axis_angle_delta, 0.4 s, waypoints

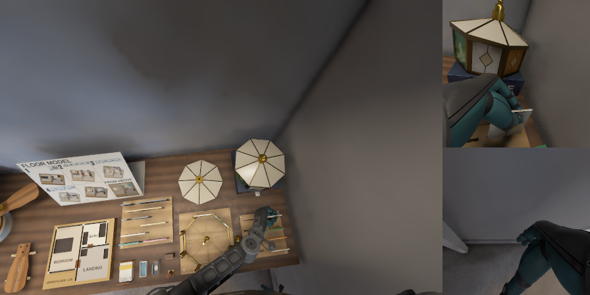R -157 -222 627, 22 31 -93, -50 -78 -38, 96, tips 15 -12 123, 21 106 124, 4 106 125, -13 107 122. L 195 -252 855, -3 -76 -65, -100 -1 6, 0, tips 15 -39 124, 22 -52 125, 5 -53 124, -13 -53 122. Base. Head -7 69. Camera 215 -7 1740, 36 -4 -93, -12 -99 0

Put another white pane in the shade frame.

right position: 0.0 0.0 0.0; thumb: 0.0 0.0 0.0; index: 0.0 0.0 0.0; middle: 0.0 0.0 0.0; ring: 0.0 0.0 0.0
left position: -0.1 0.0 8.9; rotation: 0.07 -0.97 -0.23 2.0; thumb: 0.5 -3.4 -1.8; index: -0.3 2.1 -1.1; middle: 0.0 0.8 -0.4; ring: 0.1 0.6 -0.3
base: 0.0 0.0 0.0
